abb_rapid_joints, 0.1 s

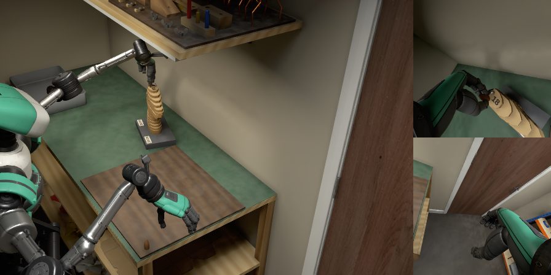R joints 81 69 -40 106 -114 96 -142, 523 -362 278, 1 0 -100, 98 -21 1, 61, tips 15 9 124, 21 85 126, 4 85 125, -12 86 122, -28 88 109. L joints 107 53 -72 59 44 -102 66, 597 532 280, 0 1 -100, -30 -95 -1, 9, tips 14 -33 124, 24 -56 125, 5 -57 125, -10 -43 56, -22 -42 51. Torso joints 224. Base. Camera 318 -1337 1248, 23 80 -56, 97 -26 3
T_ROB_R: MoveAbsJ [81.2,68.6,-39.9,105.5,-113.7,95.9,-142.1], vmax, fine, tool0;
T_ROB_R: g_MoveTo 61.4;
T_ROB_R: Set_thumb [15.1,8.5,124.4];
T_ROB_R: Set_index [20.9,84.7,125.8];
T_ROB_R: Set_middle [4.1,85.1,125.4];
T_ROB_R: Set_ring [-12.4,86.3,121.7];
T_ROB_R: Set_little [-27.5,87.9,109.1];
T_ROB_L: MoveAbsJ [107.5,52.6,-71.7,59.1,43.7,-102.3,65.6], vmax, fine, tool0;
T_ROB_L: g_MoveTo 9.4;
T_ROB_L: Set_thumb [14.3,-32.5,124.0];
T_ROB_L: Set_index [23.6,-56.4,125.2];
T_ROB_L: Set_middle [5.3,-57.5,125.4];
T_ROB_L: Set_ring [-10.0,-43.3,56.0];
T_ROB_L: Set_little [-22.0,-41.8,50.7];
Set_torso [224.3];
Set_base [0.0,0.0,0.0];

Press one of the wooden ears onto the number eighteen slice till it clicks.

T_ROB_R: MoveAbsJ [81.2,68.6,-39.9,105.5,-113.7,95.8,-142.1], vmax, fine, tool0;
T_ROB_R: g_MoveTo 62.1;
T_ROB_R: Set_thumb [14.7,7.8,124.2];
T_ROB_R: Set_index [20.9,84.9,125.8];
T_ROB_R: Set_middle [4.1,85.3,125.4];
T_ROB_R: Set_ring [-12.4,86.1,121.7];
T_ROB_R: Set_little [-27.6,88.2,109.4];
T_ROB_L: MoveAbsJ [106.6,53.1,-71.6,60.0,43.9,-102.0,66.3], vmax, fine, tool0;
T_ROB_L: g_MoveTo 0.0;
T_ROB_L: Set_thumb [15.2,-45.4,120.0];
T_ROB_L: Set_index [22.1,-49.5,122.6];
T_ROB_L: Set_middle [5.3,-51.1,122.5];
T_ROB_L: Set_ring [-10.1,-43.5,55.9];
T_ROB_L: Set_little [-21.5,-41.8,51.0];
Set_base [0.0,0.1,0.0];
